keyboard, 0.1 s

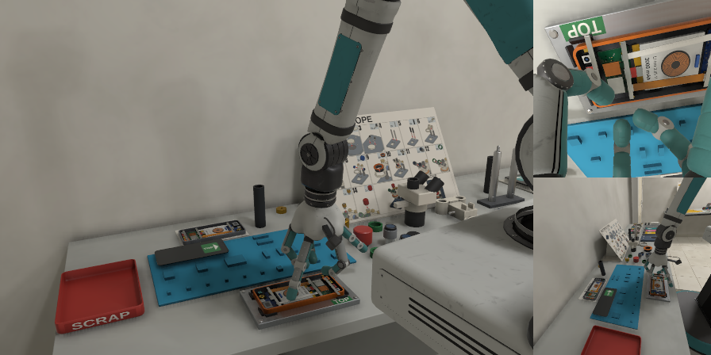R 80 451 798, -5 99 9, -70 -10 70, 26, tips 0 -25 133, 112 -37 129, 11 15 133, -11 15 133, -113 -36 129. Base. Camera 501, -1 31 95, 100 4 0

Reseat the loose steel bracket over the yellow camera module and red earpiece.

> d2 f1 s2 q4 l1 x10 thumb 0 3 0 middle -1 -1 0 ring 1 -1 0
